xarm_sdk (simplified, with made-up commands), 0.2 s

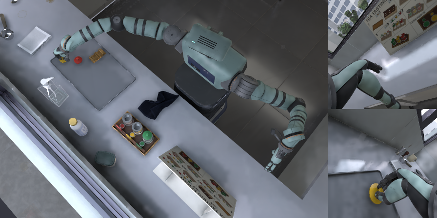R 568 -695 32, 0 0 -100, 50 -87 0, 8, tips 13 30 103, 18 50 104, 4 52 105. L 253 562 145, 0 0 -100, -94 -34 0, 81, tips 13 10 103, 18 -89 104, 3 -89 105. Base. Camera 781 306 1479, -26 -22 -94, -68 73 2
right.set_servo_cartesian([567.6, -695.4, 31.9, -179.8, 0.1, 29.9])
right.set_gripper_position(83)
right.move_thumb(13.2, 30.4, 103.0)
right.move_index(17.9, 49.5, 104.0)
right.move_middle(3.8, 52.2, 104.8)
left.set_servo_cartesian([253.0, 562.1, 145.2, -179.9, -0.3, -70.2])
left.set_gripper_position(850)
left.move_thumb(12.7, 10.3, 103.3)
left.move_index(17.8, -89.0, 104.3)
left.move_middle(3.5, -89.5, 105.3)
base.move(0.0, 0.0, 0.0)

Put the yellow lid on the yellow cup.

right.set_servo_cartesian([567.6, -684.7, 50.8, -179.9, -0.2, 30.2])
right.set_gripper_position(2)
right.move_thumb(13.5, 34.8, 101.4)
right.move_index(17.4, 46.5, 102.8)
right.move_middle(3.8, 50.4, 104.1)
left.set_servo_cartesian([253.0, 562.1, 145.2, -179.9, -0.4, -70.2])
base.move(0.0, 0.1, 0.0)
